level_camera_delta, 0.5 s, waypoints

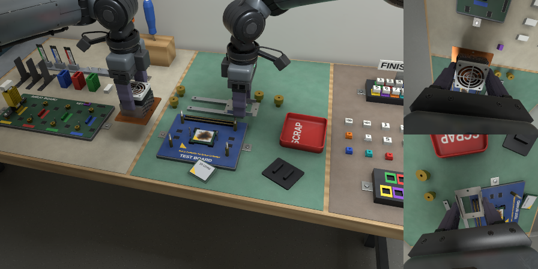R 66 535 694, 0 100 0, -27 0 -96, 53. L -183 491 688, 0 100 0, 28 0 96, 68. Base. Camera 608, -4 67 74, 100 6 0

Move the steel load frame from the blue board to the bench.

R550550526500500500490 L500499500500500500492 B500500500
